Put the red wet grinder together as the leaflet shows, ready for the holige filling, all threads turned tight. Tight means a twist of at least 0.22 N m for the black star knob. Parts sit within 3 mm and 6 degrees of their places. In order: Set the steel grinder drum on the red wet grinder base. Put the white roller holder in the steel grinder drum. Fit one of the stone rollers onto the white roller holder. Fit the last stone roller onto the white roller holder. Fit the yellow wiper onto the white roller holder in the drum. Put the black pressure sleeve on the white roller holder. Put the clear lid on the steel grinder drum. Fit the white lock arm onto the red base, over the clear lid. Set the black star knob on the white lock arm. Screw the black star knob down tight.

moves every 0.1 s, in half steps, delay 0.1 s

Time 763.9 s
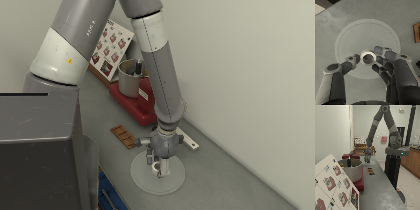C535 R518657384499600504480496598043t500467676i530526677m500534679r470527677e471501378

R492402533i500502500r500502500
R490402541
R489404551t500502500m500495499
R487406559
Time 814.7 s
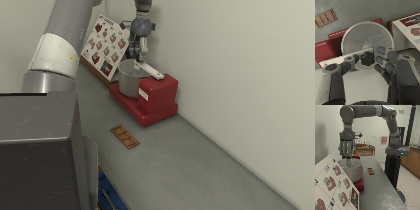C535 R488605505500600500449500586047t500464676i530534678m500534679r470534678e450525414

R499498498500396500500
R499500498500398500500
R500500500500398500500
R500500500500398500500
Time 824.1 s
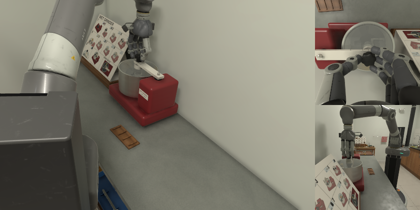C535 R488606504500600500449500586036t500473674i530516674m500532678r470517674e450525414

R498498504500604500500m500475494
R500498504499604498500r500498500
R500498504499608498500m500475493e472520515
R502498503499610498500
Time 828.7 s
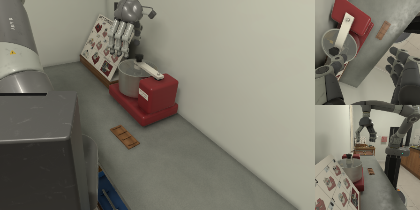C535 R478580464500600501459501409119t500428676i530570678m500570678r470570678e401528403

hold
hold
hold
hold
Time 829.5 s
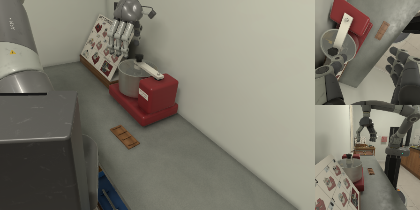C535 R478580464500600500459500409119t500428676i530570678m500570678r470570678e402527403

hold
hold
hold
hold
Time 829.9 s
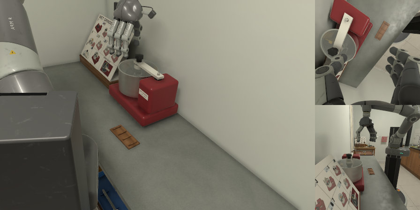C535 R478580464500600500459500409119t500428676i530570678m500570678r470570678e402527403

done
